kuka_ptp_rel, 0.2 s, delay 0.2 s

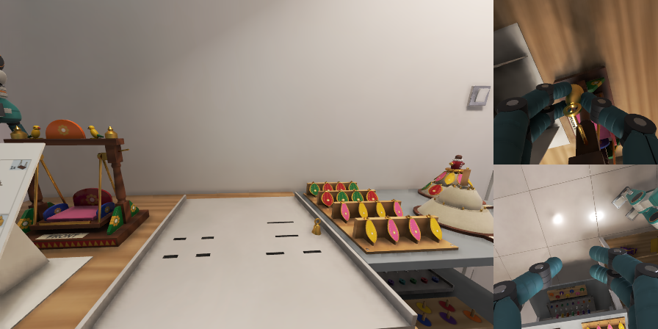R joints 5 145 -3 104 -36 71 56, 363 -407 328, 1 1 -100, -65 76 0, 29, tips 0 -24 145, 12 23 146, -12 23 147. L joints 107 138 -114 56 -77 89 -35, 14 812 220, -2 2 -100, 88 48 -1, 8, tips 0 13 145, 12 -12 147, -12 -12 146. Torso joints 477. Base. Head 46 11. Camera 173 67 285, 68 70 -20, 72 -70 0

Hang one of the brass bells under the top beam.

R: GRIP(29.8)
L: PTP_REL {A1 -0.40, A2 0.19, A3 0.52, A4 1.18, A5 -0.02, A6 -0.02, A7 0.95}
L: GRIP(0.0)
